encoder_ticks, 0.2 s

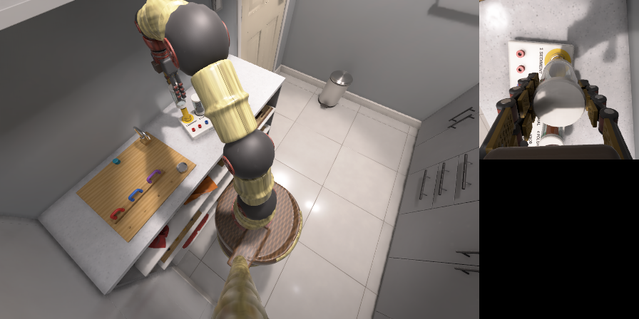R joints 22 16 21 75 1 68 -101, 620 -236 227, 1 1 -100, 98 -20 0, 54. Torso joints 174. Base. Camera 13 136 795, 25 -38 -89, -83 -55 0
2300,2234,2282,2902,2055,2818,899,54,174,0,0,2048

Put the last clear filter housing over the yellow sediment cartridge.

2301,2234,2285,2904,2053,2811,900,45,174,0,0,2048
